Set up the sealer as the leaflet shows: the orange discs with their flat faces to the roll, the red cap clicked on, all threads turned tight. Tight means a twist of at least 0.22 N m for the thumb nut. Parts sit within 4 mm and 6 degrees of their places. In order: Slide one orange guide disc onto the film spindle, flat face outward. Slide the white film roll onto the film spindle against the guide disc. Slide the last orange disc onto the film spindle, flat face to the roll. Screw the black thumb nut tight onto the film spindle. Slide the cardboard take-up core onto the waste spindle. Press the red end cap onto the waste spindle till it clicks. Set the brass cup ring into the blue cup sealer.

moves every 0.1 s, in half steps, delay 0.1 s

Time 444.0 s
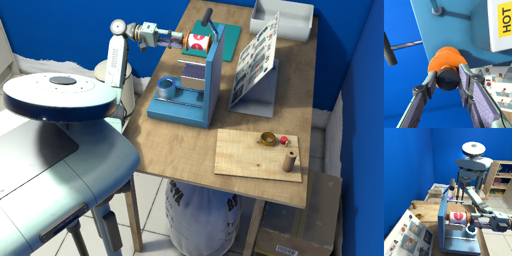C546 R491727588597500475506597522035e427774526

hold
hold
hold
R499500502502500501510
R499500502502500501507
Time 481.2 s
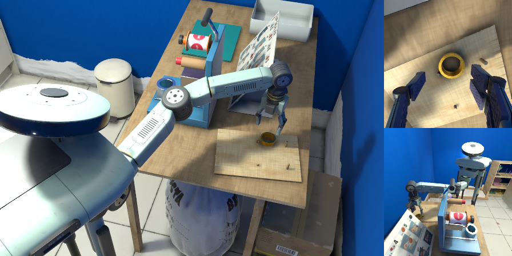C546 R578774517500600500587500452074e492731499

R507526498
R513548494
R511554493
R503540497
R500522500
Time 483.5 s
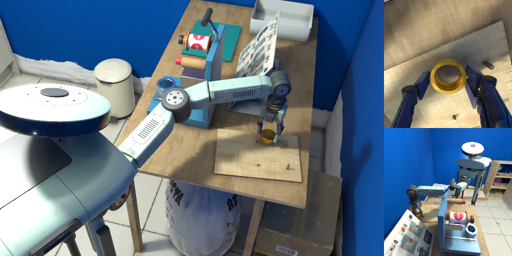C546 R579781516500600500588500452058e491735501

R416454468497480501500
R394464464497470501500
R380472467497464501500
R374476474497460501500
R371478481497458501500
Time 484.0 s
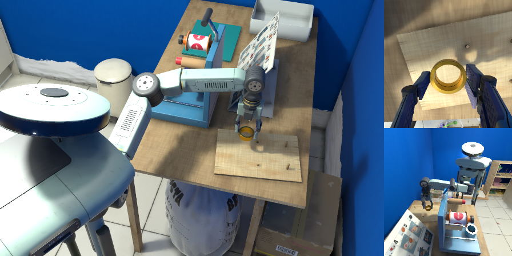C546 R553771507501600500597499474058e467726511

R372480488499456502500
R375480497497458503500e382484502
R372482507497458503500e378490494
R374482518497458501500e378492486
R378480528499458502500e382492476
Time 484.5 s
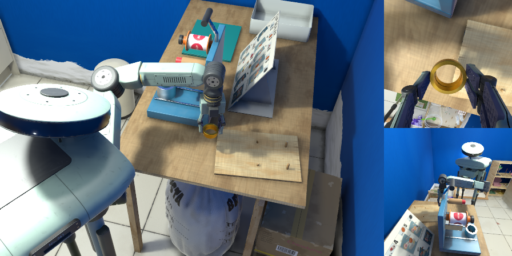C546 R519766506501600500599499513058e433721513

R378478538499456502500
R381478550499456502500
R391480563499458502500
R397480576499458502500
R411480587499460502500
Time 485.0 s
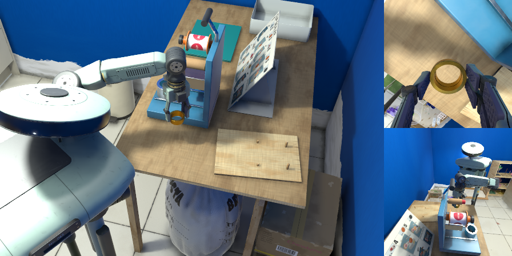C546 R490761517500600500588500547058e403720504

R419482600499458502500e466502481
R439486609500458500500e490506497
R458492617502458501500e514500509
R481498624502462501500
R499504626502468501500
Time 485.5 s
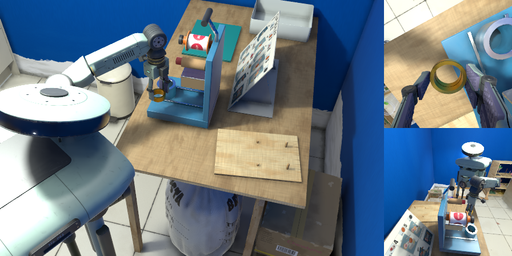C546 R471757547500600499561501579058e397720500

R519512616502476501500
R532516597504486501500
R533516572
R528512545
R518506523
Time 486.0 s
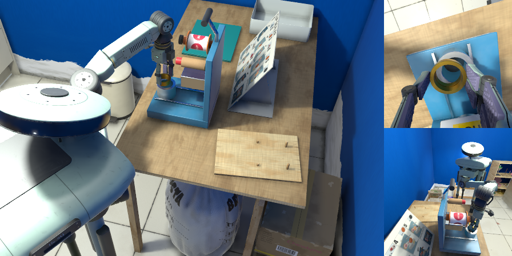C546 R476760573500600499548501588058e415722509

hold
hold
hold
R500500500
R500504500496500494500
R500506500494500487500
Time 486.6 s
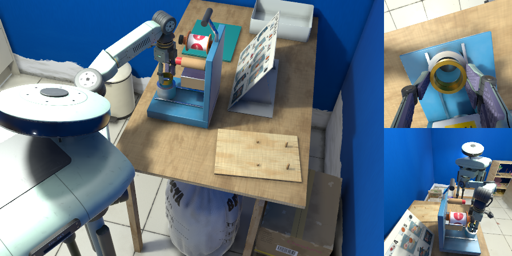C546 R478761574500600500549500587058e418723511

R497508501492500485500
R497510501494500487500
R500510500496500492500
R500510500
R497506501499500502500
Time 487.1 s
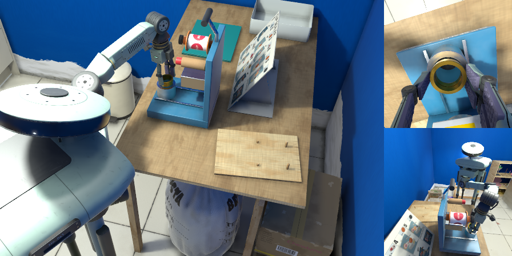C546 R477763574510599494549500587058e415727511

R496504501503500505500
R500506500506500508500
R503506499507500511500
R505508497505500510500
R503508497504500508500
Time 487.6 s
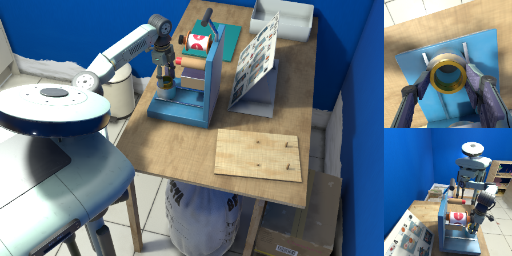C546 R477765574505600497549500587058e415726511

R503506499503500505500
R502504501503500503500
R500502500501500503500
hold
hold
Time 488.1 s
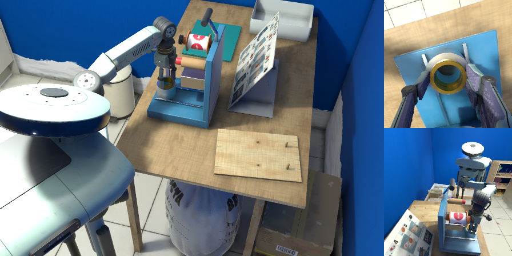C546 R478767574500600500549500587058e416725511

R500502500500500500513
hold
hold
hold
hold
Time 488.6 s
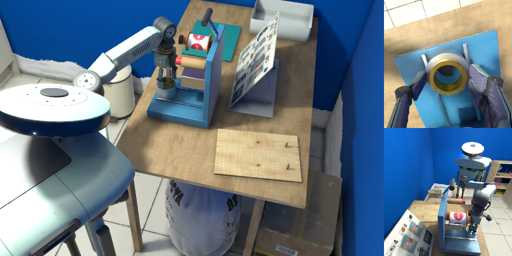C546 R478767574500600500549500587071e416725511

hold
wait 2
R498484499
R493470502
R475466507
R452470512
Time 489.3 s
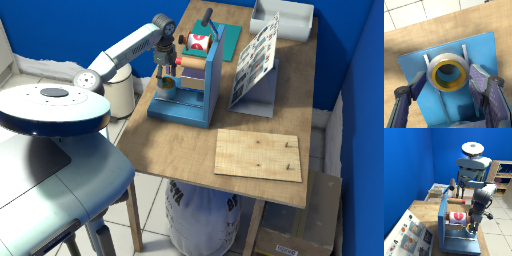C546 R477763574500600500549500587071e417724511

R422470519
R404470524
R399474526
R415484523
R433492518
